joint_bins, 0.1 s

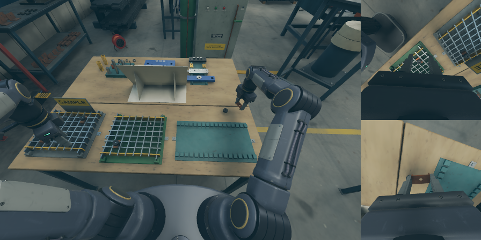R joints 13 57 4 49 -25 71 -114, 635 -341 98, 1 0 -100, -93 -36 0, 47. L joints 62 -6 25 106 -14 68 -78, 290 443 258, 0 0 -100, 71 70 0, 41. Torso joints 522. Base. Camera 47 2 723, 60 2 -80, 3 -100 0

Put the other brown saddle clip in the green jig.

120 125 127 140 127 123 141 85 128 128 128 128 128 128 128 94 128 128 128 128
